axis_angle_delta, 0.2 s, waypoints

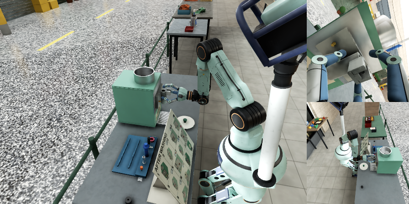R 421 -280 985, 100 -1 4, -3 -84 54, 64, tips 0 -41 147, 35 20 147, -35 20 146. Base. Camera 208 793 1714, 21 -78 -59, -97 -24 -4

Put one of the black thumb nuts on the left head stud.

position: -2.8 -0.1 -0.1; rotation: -0.31 -0.94 0.15 0.1; gripper: 6.5; thumb: 0.0 0.0 0.0; index: 0.0 0.0 -0.1; middle: 0.0 0.0 0.0
base: 0.0 0.0 0.0
